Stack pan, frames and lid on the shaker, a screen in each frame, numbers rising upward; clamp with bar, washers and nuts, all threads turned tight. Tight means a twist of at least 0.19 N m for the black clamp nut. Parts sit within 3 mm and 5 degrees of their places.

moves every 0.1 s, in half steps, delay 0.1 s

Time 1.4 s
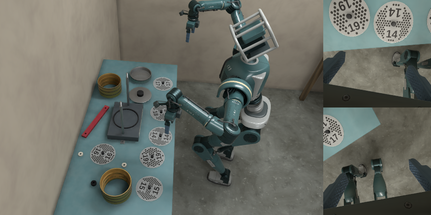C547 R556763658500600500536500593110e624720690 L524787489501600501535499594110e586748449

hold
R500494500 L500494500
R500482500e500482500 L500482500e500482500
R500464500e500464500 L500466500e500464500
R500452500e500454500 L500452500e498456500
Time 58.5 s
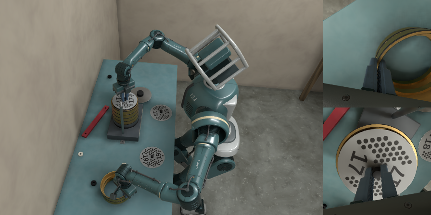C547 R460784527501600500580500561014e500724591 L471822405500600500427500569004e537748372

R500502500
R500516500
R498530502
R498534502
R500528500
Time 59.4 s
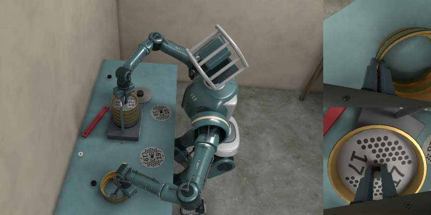C547 R460792527501600500580500561014e499728591 L471822405500600500427500569004e537748372

hold
hold
hold
R500496500 L500498500
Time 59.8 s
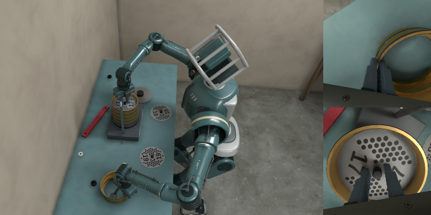C547 R460792527500600500580500561026e499728591 L471822405500600500427500569004e537748372

R500484500 L500486500
R502470500500500500506 L503470504
R506462503 L509456519
R517460508 L517446536
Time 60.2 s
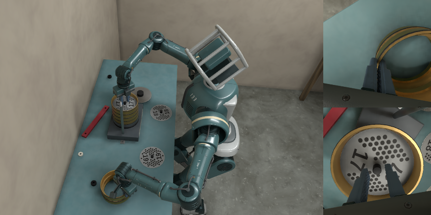C547 R460788527501600500580500561032e499726591 L472818406501600499427501569004e537748372

R543462516 L526438557
R568470527 L532434574
R586482537e542480559 L536436584
R596496539e547486562 L534438588
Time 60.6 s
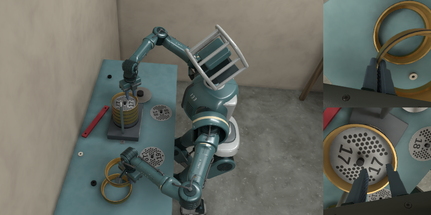C547 R470781532500600500580500561032e504723597 L478806419500600499427501569004e537746372

R594518540 L532442590
R586542537 L531446595
R569568533 L527450597
R554588529 L525452597
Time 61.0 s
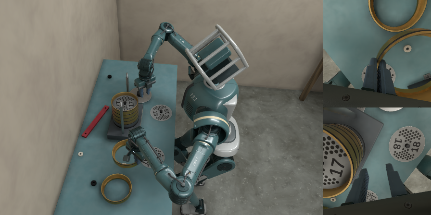C547 R489786540500600500580500561032e513723610 L485794438501600499427501569004e529744375

R544598524e511542525 L527456597
R541598523e508542517 L528458599
R550592524e513542520 L530462601
R558586526 L532462601
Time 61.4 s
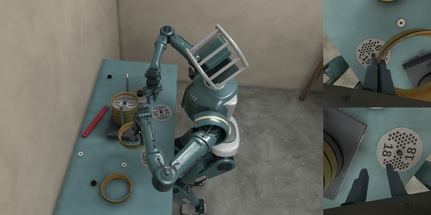C547 R501809546501600500580499561032e516734617 L491784462501600499427501569004e509739389

R562580526 L532464601e434466580
R558572522 L530464601
R543558516 L522468604
R523542509 L510470606
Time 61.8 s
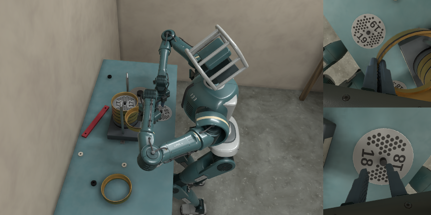C547 R512823550501600500580499561032e520741620 L497777480501600499427502569004e498733403

R508522503 L490478606
L472484603
R500500500 L448494590
L426502577
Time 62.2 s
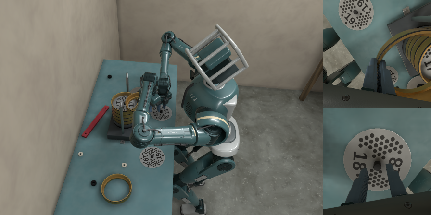C547 R513827551501600500579499561032e520745621 L492773505501600498427502569004e488728430

R500500500 L413512560
L415520546
L435524527
L457524514
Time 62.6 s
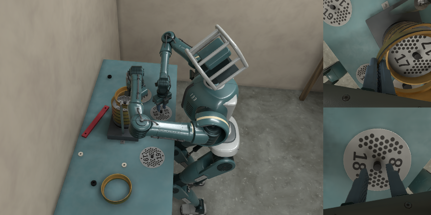C547 R513827551501600500579499561032e521745621 L477777515501600499427502569004e486731441

L478516503
L494506501502500502500
Le501494494
hold
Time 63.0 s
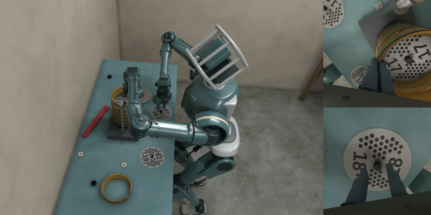C547 R513827551501600500579499561032e521745621 L474779516501600499427501569004e486732442

L498498498
R500502500500500500494
R500514500 L498506498503500504500
R502524500 L496514499
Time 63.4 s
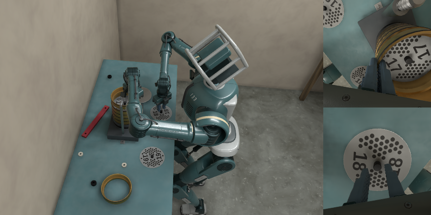C547 R513828551501600500580499561026e520745621 L474780516500600500427500569004e486732441

R502526500 L496516499
R500522500 L498512498502500502500
R500518500 L500508500
R500510500 L500504500
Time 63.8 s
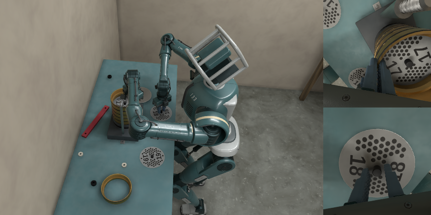C547 R514833551501600500579499561026e520748620 L473783515499600501427499569004e486734440

R500504500 L500502500
R500502500
hold
hold
R500500500500502500474 L500500500500500500512
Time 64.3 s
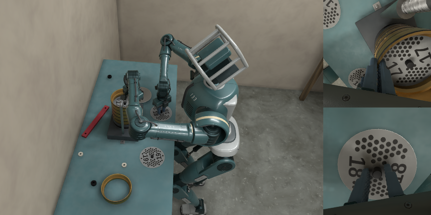C547 R514834551501600500579499561026e519748620 L473783515499600501427499569004e486734440

hold
hold
hold
R500498500e495492495 L500498500
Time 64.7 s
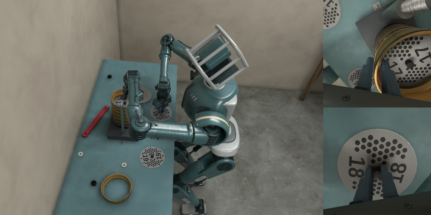C547 R514834551501600500580499560014e519749620 L473783515499600501427499569016e486734440

R498486500 L500486500
R492470497 L500472498500500500508
R475450491 L504468487
R458434488 L508474469
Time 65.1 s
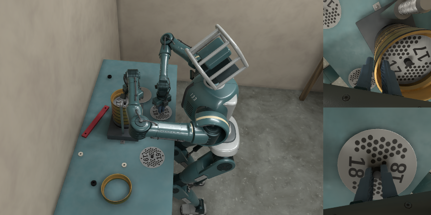C547 R512829551501600500580499560014e519744620 L473779515499600501427499569024e486732439

R449418483 L514486442
R455406480 L521496416
R469398482 L523504400
R482394484e503442492 L522510394e530506397
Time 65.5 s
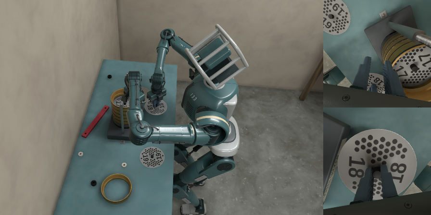C547 R503814547501600499580500560014e518737618 L476777504499600501427498569024e487731429

R494392487e507442491 L516518393
R498392488e509448491 L510524392498500498500
R496396486e506452487 L500534395
R488400484e502452482 L488542399
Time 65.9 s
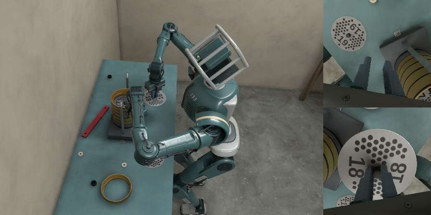C547 R501791544501600499580500560014e519726617 L479780481499600501427499569024e495734407

R469416478 L481550404
R448436475 L479554406
R423462470 L483554403
R407480466 L491550400
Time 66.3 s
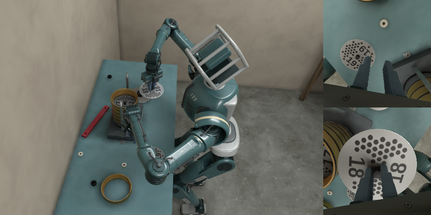C547 R495773540501600500580499560014e517717612 L476790460500600501427499569024e507741391

R398496463e452498440 L495546400
R396506464e453500438 L495546402
R403516467 L495548400
R413522471 L495550400
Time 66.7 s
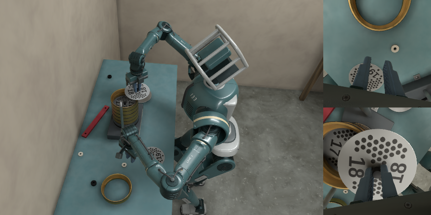C547 R474771532502600500580499560014e507717600 L475800439500600501427499569024e522745379

R437528480 L493552402
R462528487 L491552406500500498500
R481518494 L490554413
L491552420498500500500
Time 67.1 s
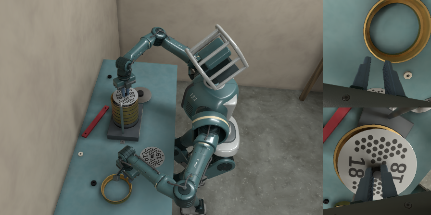C547 R460776527501600500580499560014e501720591 L473811419500600501427499569024e533747373

L494546442
L497536466
L498520486
hold
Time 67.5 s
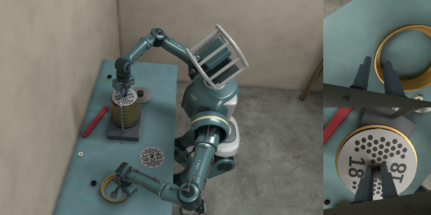C547 R460777527500600500580500560014e501720590 L472822406500600500427500569024e537749372

hold
hold
R500516500 L498514500500500500493
R500530500 L496528501
R500534500 L498532500
